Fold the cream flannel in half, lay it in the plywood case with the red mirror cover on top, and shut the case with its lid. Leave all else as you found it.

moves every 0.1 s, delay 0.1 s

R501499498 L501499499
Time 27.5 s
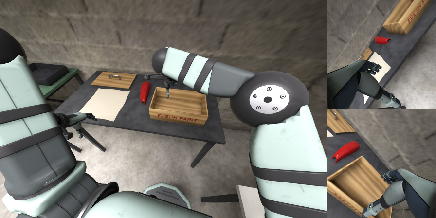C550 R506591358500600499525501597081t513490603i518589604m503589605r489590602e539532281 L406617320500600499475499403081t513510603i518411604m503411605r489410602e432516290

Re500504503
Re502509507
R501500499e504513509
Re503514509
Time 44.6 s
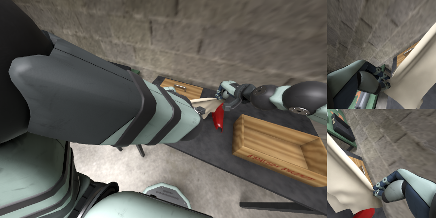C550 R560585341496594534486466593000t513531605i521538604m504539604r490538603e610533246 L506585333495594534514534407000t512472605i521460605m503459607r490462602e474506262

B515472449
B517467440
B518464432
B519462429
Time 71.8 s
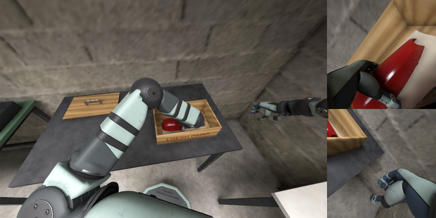C550 R622618338500600500484500599031t513518604i518561605m503560605r489561602e615549247 L526647345500600500515500401081t512511603i518411604m503410605r489410602e486552307

L499475498
L498461498
L498452498
L493451500
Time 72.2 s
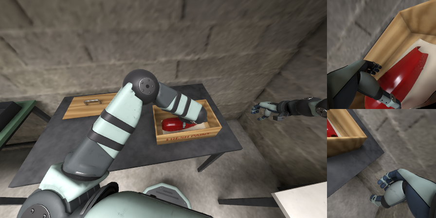C550 R622618338500600500484500599031t513518604i518561605m503560605r489561602e615549247 L526635344500600501515501401081t512511603i518411604m503410605r489410602e483545305

L483455503
L470469508499500500500
L456488512
L448498514e455495512
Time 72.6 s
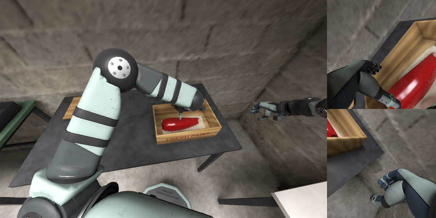C550 R622618338500600500484500599031t513518604i518561605m503560605r489561602e615549248 L514619348500600500515500401081t512511603i518411604m503410605r489410602e468530304

L447501514
L447501514
L449500513
L448500513
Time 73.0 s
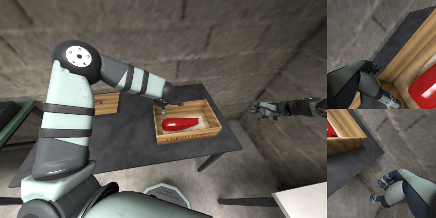C550 R623618338500600500484500599031t513518604i518561605m503560605r489561602e615550247 L491619355500600500515500401081t512511603i518411604m503410605r489410602e447529306

L448500513499500499500
L447500514e452508497
L447501514e455510495
L448503514e459511493
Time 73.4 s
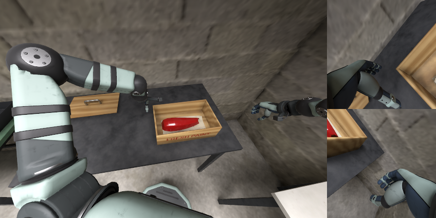C550 R623618338500600500484500599031t513518604i518561605m503560605r489561602e615550247 L468620361501600499515499401081t512511603i518411604m503410605r489410602e426532304

L449504514e461513491
L449505514e463515490
L450506514
L449506515
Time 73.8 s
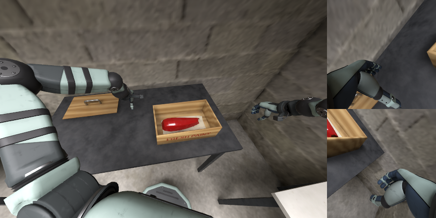C550 R623618338500600500484500599031t513518604i518561605m503560605r489561602e615550247 L446622368500600499515499401081t512511603i518411604m503410605r489410602e409537300

L449506514
L449507514
L450506514
L449506514
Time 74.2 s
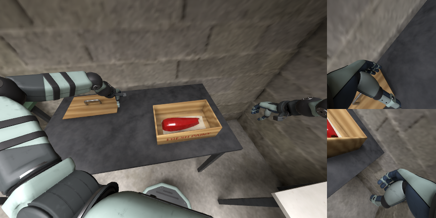C550 R623618338500600500484500599031t513518604i518561605m503560605r489561602e616550247 L423625375500600499515499401081t512511603i518411604m503410605r489410602e399544295

L449506514e487517496
L449507514
L450507514
L450506514
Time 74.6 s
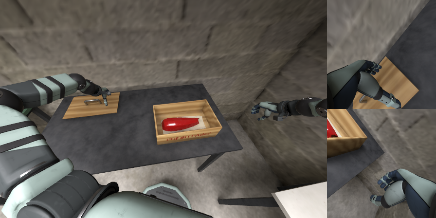C550 R623618338500600500484500599031t513518604i518561605m503560605r489561602e616550247 L400629381500600499515499401081t512511603i518411604m503410605r489410602e395550294

L450506514
L450506514
L450506515
L456504513
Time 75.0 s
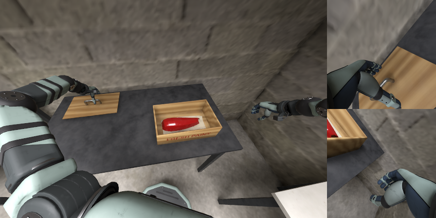C550 R623618338500600500484500599031t513518604i518561605m503560605r489561602e616550247 L378632388500600499515499401081t512511603i518411604m503410605r489410602e397558300

L464503510501500500500
L477502506
L491500502
L499498499
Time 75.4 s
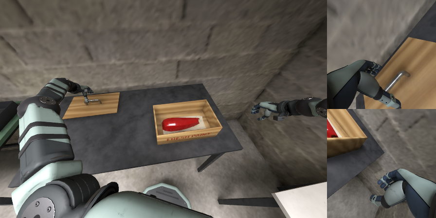C550 R623618338500600500484500599031t513518604i518561605m503560605r489561602e616549247 L367634391501600499515499401081t512511603i518411604m503410605r489410602e401567305

hold
L500498498500500500500i500501501r501501500
L500508498t500496501i500509501m500504500r501504500
L502523497t500493501i500512501m500507500r500508500
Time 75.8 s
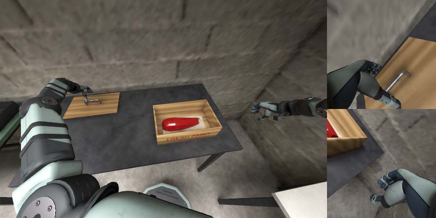C550 R623618338500600500484500599031t513518604i518561605m503560605r489561602e616550247 L367635391501600499515499401081t512510603i518413605m503411605r490411602e401568305

L501529497501499501500t500490501i500513500m500510500r500510500
L501526498t500489500i500511500m500511500r500511500
L501517498500500500500t500489500i500511500m500511500r500511500
Lt500489500i500511500m500511500r500511500
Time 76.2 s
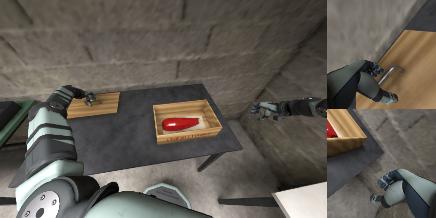C550 R623618338500600500484500599031t513518604i518561605m503560605r489561602e616549247 L367646391500600499516499401058t513497604i518430605m503424605r490424602e402575306

Lt500489500i500505500m500511500r500511500
L501498498t500494500i500504500m500510500r500505500
Lt500496500m500505500r500505500
Lt500496500m500503500r500504500
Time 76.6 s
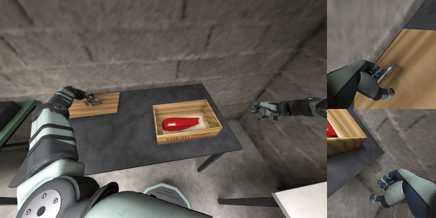C550 R623618338500600500484500599031t513518604i518561605m503560605r489561602e616550247 L367646391500600499516499401039t513488604i518436605m503436605r490433602e402575306

hold
Li500502500m500502500
L502498498t501491499i500506499m500504499
Lt500499500i500501500m500501500
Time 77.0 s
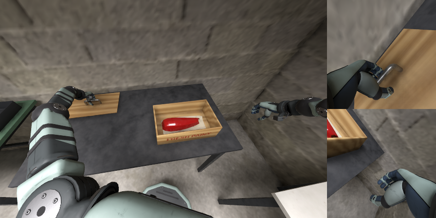C550 R623618338500600500484500599031t513518604i518561605m503560605r489561602e616549247 L367646391500600499516499401032t513484604i518439605m503438605r490437602e402575306

Li500498500m500499500
hold
hold
Lt500498500i500502500m500502500r500502500
Lt500495500i500504500m500505500r500505500
